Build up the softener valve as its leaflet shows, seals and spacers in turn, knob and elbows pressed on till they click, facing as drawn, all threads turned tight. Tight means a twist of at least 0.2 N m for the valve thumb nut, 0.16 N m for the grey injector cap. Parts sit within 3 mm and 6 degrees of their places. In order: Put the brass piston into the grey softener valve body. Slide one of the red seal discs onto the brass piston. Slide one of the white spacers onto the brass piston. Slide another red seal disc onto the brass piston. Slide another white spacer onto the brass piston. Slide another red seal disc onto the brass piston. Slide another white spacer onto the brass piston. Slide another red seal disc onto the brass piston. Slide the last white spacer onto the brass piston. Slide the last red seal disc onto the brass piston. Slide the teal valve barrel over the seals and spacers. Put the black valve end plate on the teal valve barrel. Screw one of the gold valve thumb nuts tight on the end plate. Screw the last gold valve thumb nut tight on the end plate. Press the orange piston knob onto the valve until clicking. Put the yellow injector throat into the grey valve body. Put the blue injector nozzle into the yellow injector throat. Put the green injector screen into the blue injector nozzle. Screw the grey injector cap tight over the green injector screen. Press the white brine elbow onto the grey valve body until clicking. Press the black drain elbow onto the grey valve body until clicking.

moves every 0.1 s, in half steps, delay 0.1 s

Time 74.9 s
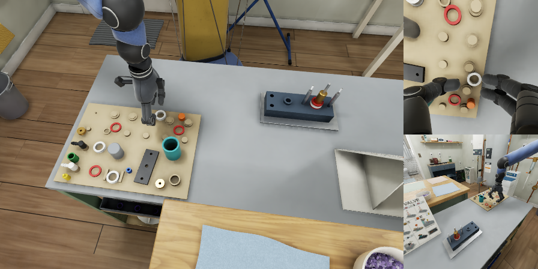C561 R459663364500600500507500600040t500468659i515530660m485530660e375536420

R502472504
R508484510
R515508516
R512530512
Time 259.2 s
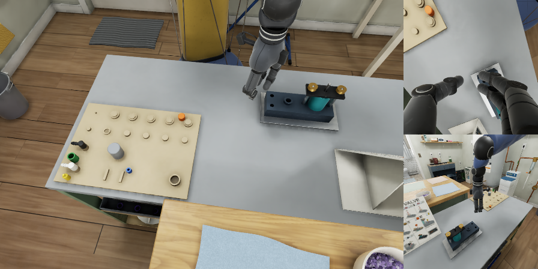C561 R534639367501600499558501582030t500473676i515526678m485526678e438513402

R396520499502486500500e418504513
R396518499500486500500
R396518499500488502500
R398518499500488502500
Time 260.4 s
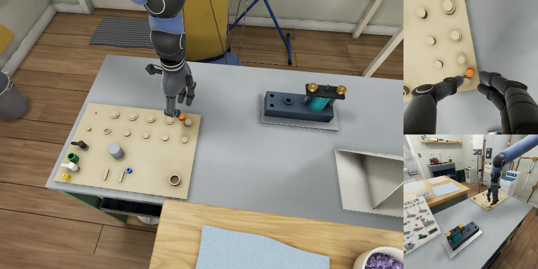C561 R481659365501600500537499593030t500473676i515526678m485526678e393527412

R500506502498500502500
hold
hold
hold
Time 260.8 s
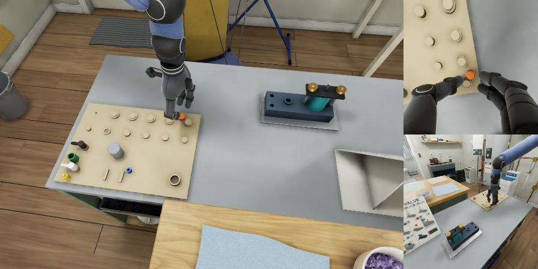C561 R480660365500600500537500593030t500473676i515526678m485526678e394527411

hold
R500510502
R500522500
R500532500
R502534502
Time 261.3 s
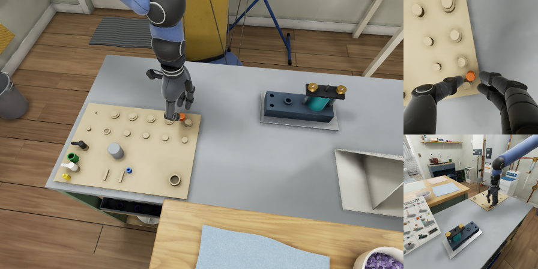C561 R480663364500600500537500593030t500473676i515526678m485526678e394530411

R502526502
R500516502
R500506502
hold
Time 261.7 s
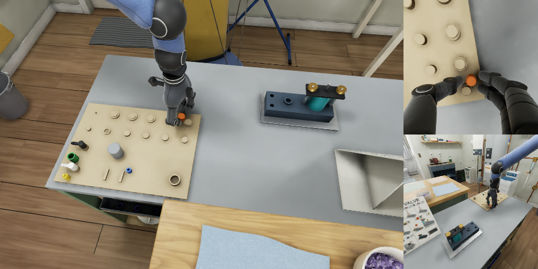C561 R480669364500600500537500593030t500473676i515526678m485526678e395533410

R502498502
hold
Rt500503500i500496500m500496500
Rt500504500i500495500m500495500
Ri500495500m500495500
Rt500504501i500495500m500495500
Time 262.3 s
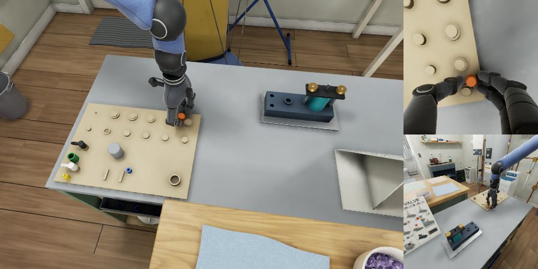C561 R480669364500600500537500593024t500476676i515523678m485522678e395533410

Rt500504501i500495500m500495500
Rt500504500i500495500m500495500
Rt500506500i500495500m500495500
Rt500501500i500495500m500495500
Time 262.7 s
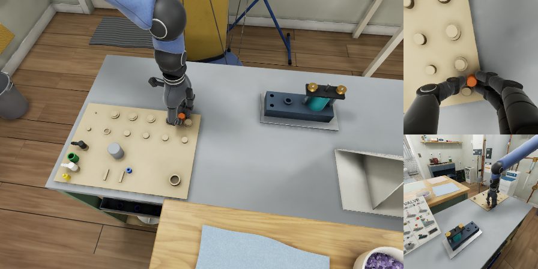C561 R480669364500600499537500593016t500479677i515518678m485517678e395533410

Rt500505498i500497499m500497499
Rt500514494i500490496m500490496
Rt500523490i500484493m500485493
Rt500524489i500483492m500482492
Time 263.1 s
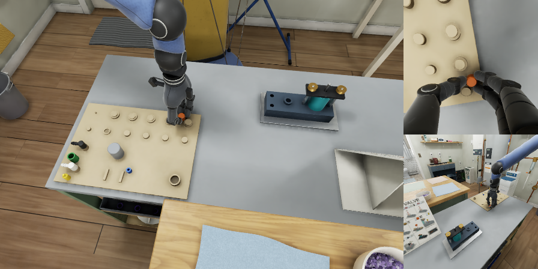C561 R480669364500600500537500593011t500482676i515516678m485515678e395533410

Rt500523489i500482492m500482492
R502492504
R502484504
R504470502
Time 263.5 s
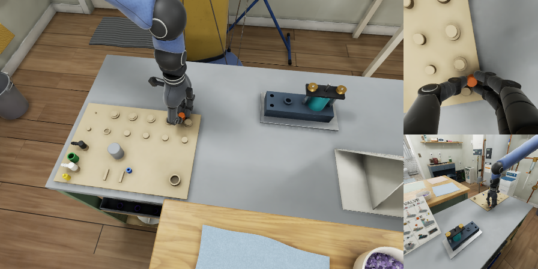C561 R480668364500600499537500593010t500482676i515516678m485515678e395532410

R508460502
R524452503500498500500e514476498
R546448504e530472491
R570450506500496500500e551476482
